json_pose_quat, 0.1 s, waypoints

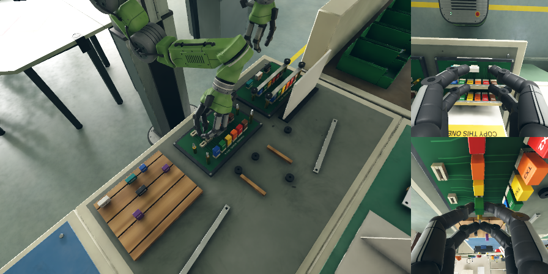R 490 -231 928, 0 -53 -85, 100 -1 0, 10, tips 18 -13 147, 18 13 146, -18 7 144, -18 -7 144. L 408 150 1013, 0 0 -100, 0 100 0, 32, tips 18 24 147, 18 -24 147, -18 -24 147, -18 24 147. Base. Camera 799 -498 1492, -43 37 -82, 72 69 -7
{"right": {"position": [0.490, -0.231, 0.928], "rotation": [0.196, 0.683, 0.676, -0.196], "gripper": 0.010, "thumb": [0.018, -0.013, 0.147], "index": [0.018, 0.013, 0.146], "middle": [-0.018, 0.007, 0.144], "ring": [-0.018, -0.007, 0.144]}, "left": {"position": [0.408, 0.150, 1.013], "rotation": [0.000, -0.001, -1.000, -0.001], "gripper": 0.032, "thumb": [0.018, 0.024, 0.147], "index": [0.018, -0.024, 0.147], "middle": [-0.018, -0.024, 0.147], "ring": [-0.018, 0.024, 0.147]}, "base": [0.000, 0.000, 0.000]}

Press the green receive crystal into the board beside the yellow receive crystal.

{"right": {"position": [0.490, -0.231, 0.929], "rotation": [0.195, 0.682, 0.677, -0.196], "gripper": 0.000, "thumb": [0.018, -0.002, 0.142], "index": [0.018, -0.003, 0.140], "middle": [-0.018, -0.001, 0.140], "ring": [-0.018, 0.001, 0.140]}, "left": {"rotation": [0.000, 0.001, -1.000, -0.002], "gripper": 0.031, "thumb": [0.018, 0.024, 0.146], "index": [0.018, -0.024, 0.146], "middle": [-0.018, -0.024, 0.146], "ring": [-0.018, 0.024, 0.146]}}
